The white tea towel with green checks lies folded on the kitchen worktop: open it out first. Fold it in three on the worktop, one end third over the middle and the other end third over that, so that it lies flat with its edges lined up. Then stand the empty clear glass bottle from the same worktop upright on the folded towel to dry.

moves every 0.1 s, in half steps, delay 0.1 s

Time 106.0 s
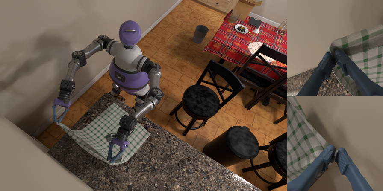C557 R397736350485537408406467502002e405738478 L478732296463550422421527555002e542733400

hold
hold
hold
hold
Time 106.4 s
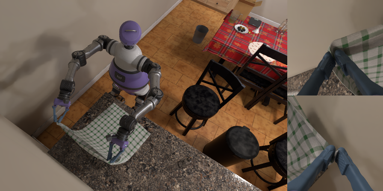C557 R397736350485537408406467502002e405738478 L478732296463550422421527555002e542733400

hold
hold
hold
hold
hold
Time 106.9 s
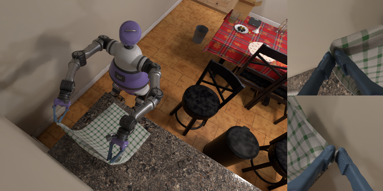C557 R397736350485537408406467502002e405738478 L478732296463550422421527555002e542733400

hold
hold
R505462522502498495500 L519460515495506498500
R517424540502494490500 L531426534490512493500
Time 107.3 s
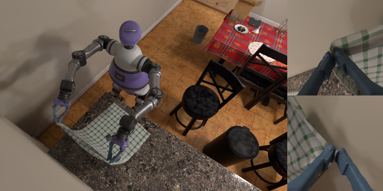C557 R398734351487537408405469501002e403736479 L479730297462549422422528556002e545733400

R525402551500492489500 L539408546490514493500
R524406550501494487500 L537410545489514495500
R523412547503494488500 L534414542487514494500e546470514
R525410546503492488500 L534414542488514492500
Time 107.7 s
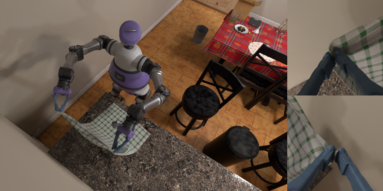C557 R403716360494539408403476496002e400729483 L485713306456545423430536561002e553729402

R526406549501492487500 L535410544490514493500
R524406550501492487500 L534410546490514493500
R524406548501492487500 L533412543488516492500
R525408546501492487500 L533414543487516494500
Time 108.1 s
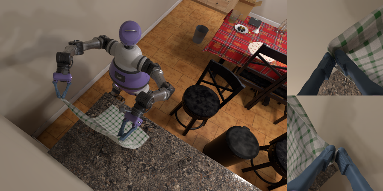C557 R409697370504540408402485489002e401720487 L491694316449542425439545566002e559722405

R527408547501492487500 L535412544487514494500
R529408548501492487500 L534412546488514492500e508460526
R531410553501492487500 L534414550488516492500
R536414558502492486500 L539418555488516492500
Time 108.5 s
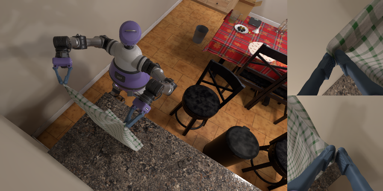C557 R416678380514540409402495483002e409710490 L497676326442538428450554568002e561715409

R540420562502492486500 L543424561487516494500
R542428567501492487500 L545430566487516494500
R544436572501492487500 L549436572488516492500
R546444578500490485500 L552444576488518492500
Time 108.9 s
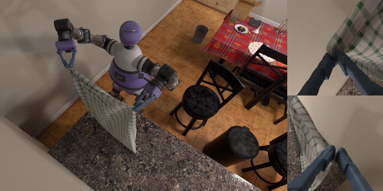C557 R425661393523539411403505477002e416700495 L506661339436535432461562568002e564709414

R551452582500490485500 L554454579488518492500e544488524
R555462584502490486500 L555462582488516492500
R556468586502490486500 L558466585488516492500
R556470586501490487500 L558468585488516492500
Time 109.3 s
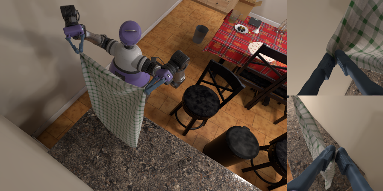C557 R436652411532537413405515471002e408697502 L518652356429533437474570566002e573707418

R556470586501490487500 L558470585488516492500
R557470587502490486500 L557470587488518492500
R557472587504490486500 L557470587490518493500e530486531
R556472586503492488500 L557472587490516493500
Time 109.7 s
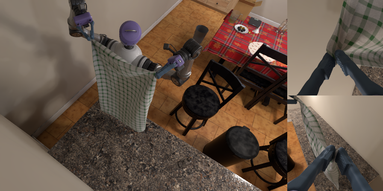C557 R450645431543534416410525465002e401695510 L531645377423531444487578562002e582705424

R557476587501492487500 L559476588488516492500
R556486586503492488500 L557484587491514491500
R555506584506494496500 L555504584497510492500
R550530579510496502500 L551530578502504490500
